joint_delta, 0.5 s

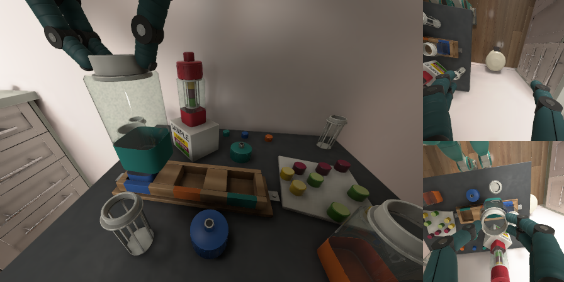R joints 104 19 -63 93 96 -100 16, 348 102 254, 0 0 -100, 17 99 0, 39, tips 0 -28 145, 12 28 146, -12 28 146. L joints 88 90 -59 92 104 -104 -64, 439 421 316, 1 0 -100, -1 100 0, 126, tips 0 75 145, 12 -74 147, -12 -74 147. Torso joints 480. Base. Head 4 33. Camera 197 5 255, 84 5 -55, 6 -100 0

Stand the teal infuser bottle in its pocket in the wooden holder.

R406675489635482519415485t500523491i500481494m500480494 L502502501502501499501500 B500500500
